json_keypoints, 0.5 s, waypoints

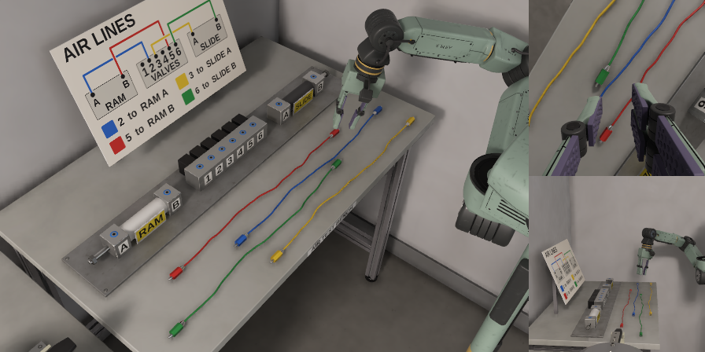R 617 -29 979, 15 17 -97, 77 60 22, 28. Base. Camera 45 873 1879, 47 -51 -72, -73 -68 0
{"arm": {"points": [598.4, -49.6, 1095.4, 598.5, -43.6, 973.2, 634.9, -14.9, 983.9]}, "base": [0.0, 0.0, 0.000]}

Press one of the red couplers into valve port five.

{"arm": {"points": [694.4, -103.7, 997.1, 670.3, -104.5, 877.1, 717.6, -99.8, 877.0]}}
